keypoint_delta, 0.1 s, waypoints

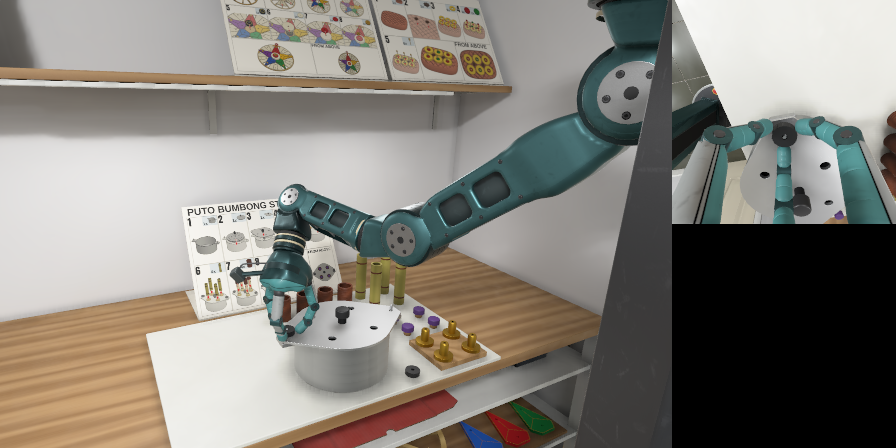R -85 446 789, 0 100 0, 24 0 97, 32, tips 0 -24 152, 21 12 152, -21 12 152. Base. Camera 573, 1 28 96, 100 -2 0

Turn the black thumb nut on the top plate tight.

R500500501501501515500501482t500504498i495497498m506497497 B500500500
